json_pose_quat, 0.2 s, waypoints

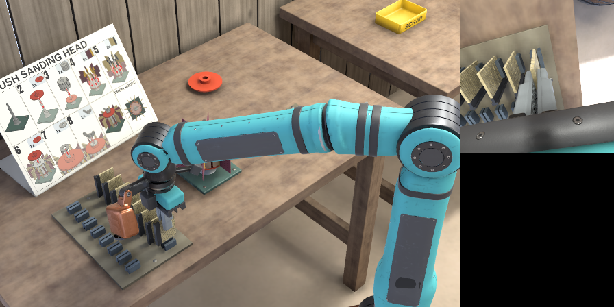R 462 335 887, 0 -1 -100, -100 -7 0, 3. Camera -522 830 2025, 62 -43 -65, -59 -81 -3
{"arm": {"position": [0.462, 0.335, 0.887], "rotation": [0.004, 0.731, -0.683, 0.001], "gripper": 0.003}}

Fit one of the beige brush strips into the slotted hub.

{"arm": {"position": [0.476, 0.308, 0.959], "rotation": [0.012, 0.557, -0.830, 0.026], "gripper": 0.000}}
